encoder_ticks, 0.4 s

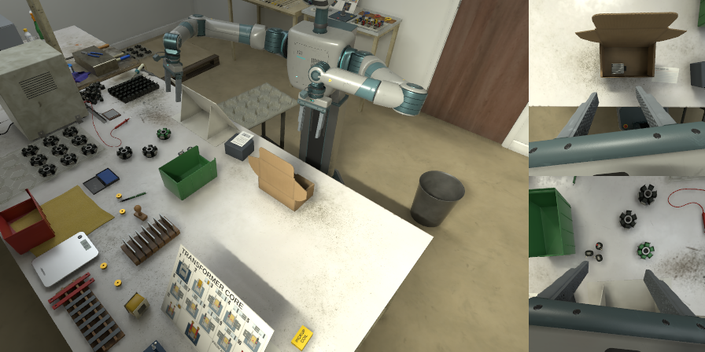R joints 104 75 -93 104 -92 90 -131, 568 -523 1099, 20 -4 -98, -34 -94 -3, 110. L joints 105 48 -87 132 98 -93 85, 471 201 1120, 14 0 -99, 0 -100 0, 75. Torso joints 751. Base. Camera 1532 716 2015, -58 -41 -71, -57 82 -1
3231,2906,987,3235,1003,3069,558,110,3240,2589,1058,3552,3168,993,3017,75,751,0,0,2048

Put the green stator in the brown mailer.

3211,2887,985,3092,993,3102,654,110,3240,2589,1058,3552,3168,993,3018,75,751,0,0,2048
